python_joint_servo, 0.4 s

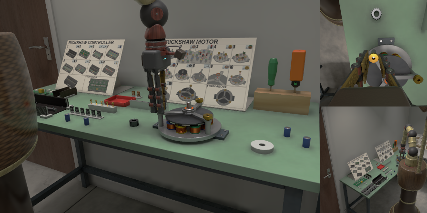R joints 85 34 42 81 -1 22 -139, 73 -556 94, 0 -1 -100, 81 -59 0, 26. Torso joints 408. Base. Camera -722 -466 361, 94 -11 -32, -13 -99 -5
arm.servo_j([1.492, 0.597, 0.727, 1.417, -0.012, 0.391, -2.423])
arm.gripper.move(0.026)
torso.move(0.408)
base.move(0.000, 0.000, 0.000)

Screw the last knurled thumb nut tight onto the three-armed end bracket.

arm.servo_j([1.493, 0.594, 0.730, 1.418, -0.006, 0.390, -1.537])
arm.gripper.move(0.018)
